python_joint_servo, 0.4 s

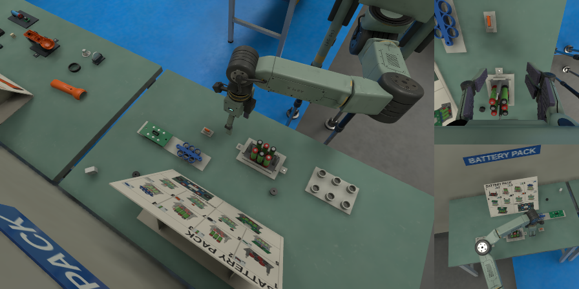R joints -18 106 83 90 74 96 19, 700 -260 107, 1 -1 -100, -100 5 -1, 75. Torso joints 580. Base. Camera 1068 -88 757, -36 -25 -90, -53 85 -3
arm.servo_j([-0.317, 1.855, 1.455, 1.569, 1.292, 1.672, 0.338])
arm.gripper.move(0.075)
torso.move(0.580)
base.move(0.000, 0.000, 0.000)

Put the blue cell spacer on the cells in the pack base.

arm.servo_j([-0.319, 1.856, 1.453, 1.572, 1.290, 1.673, 0.336])
base.move(0.104, -0.036, -0.002)
